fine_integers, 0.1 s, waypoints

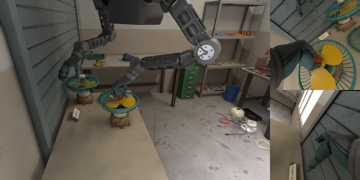R 332 -161 272, 23 13 -97, 84 48 26, 96, tips 15 -12 123, 21 106 124, 4 106 125, -13 107 122. L 144 71 181, 0 1 -100, -85 53 1, 22, tips 21 -28 124, 23 -67 125, 5 -62 124, -10 -42 57. Base. Camera 639 752 608, -61 -67 -42, -75 66 2
33151,-16059,27234,14966,25867,3426,9600,1495,-1204,12306,2111,10566,12424,395,10634,12532,-1254,10670,12162,14438,7098,18099,-15139,27474,149,2199,2078,-2751,12432,2313,-6650,12550,461,-6250,12382,-999,-4174,5658,0,0,0

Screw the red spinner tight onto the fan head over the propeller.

33204,-16164,27312,15045,25865,3372,9600,1492,-1200,12307,2113,10562,12425,393,10631,12533,-1256,10666,12164,14456,6883,18127,-13259,28525,6,823,1648,-6043,11133,2118,-4841,11941,516,-5225,11886,-994,-4125,5748,-9,-18,-1
